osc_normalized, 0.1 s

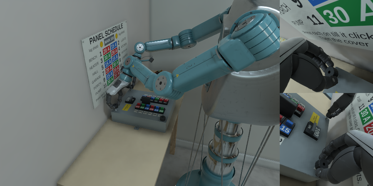R 551 -102 92, 3 0 -100, 27 96 1, 18, tips 15 31 124, 25 63 125, 6 64 125. L 549 110 93, 4 1 -100, -49 -87 -2, 19, tips 15 -29 124, 24 -63 125, 6 -62 126. Base. Camera 137 805 631, 32 -80 -51, -94 -35 -3

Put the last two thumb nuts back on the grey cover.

[0.000, 0.000, 0.000, 0.000, 0.000, 0.000, 0.94, 0.000, 0.000, 0.000, 0.000, 0.000, 0.000, 0.000, 0.000, 0.000, 0.000, 0.000, 0.000, 0.000, 0.000, 0.000, 0.92, -0.005, 0.000, 0.006, 0.000, 0.000, 0.000, 0.000, 0.000, 0.000, 0.000, 0.000, 0.000]
